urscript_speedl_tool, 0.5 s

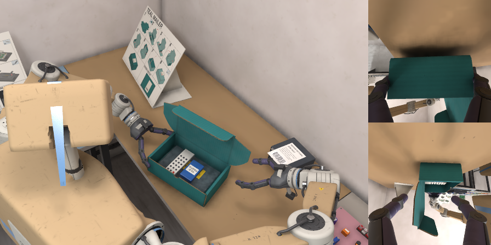R 230 882 716, -71 48 52, -59 0 -81, 92, tips 0 -54 146, 0 54 147. L -48 959 864, 70 48 -52, 59 0 81, 126, tips 0 86 138, 0 -82 140. Base. Camera 1019, 2 68 73, 100 -3 0

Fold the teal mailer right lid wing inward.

speedl(in_tool([0.000, 0.000, 0.000, 0.00, 0.00, 0.00]), a=5) # right
rq_move(69) # right
set_thumb([0.000, 0.000, 0.000]) # right
set_index([0.000, 0.000, 0.000]) # right
speedl(in_tool([0.020, 0.004, 0.023, 0.00, -0.09, 0.00]), a=5) # left
rq_move(0) # left
set_thumb([0.000, 0.000, 0.000]) # left
set_index([0.000, 0.000, 0.000]) # left
set_base([0.000, 0.000, 0.000])
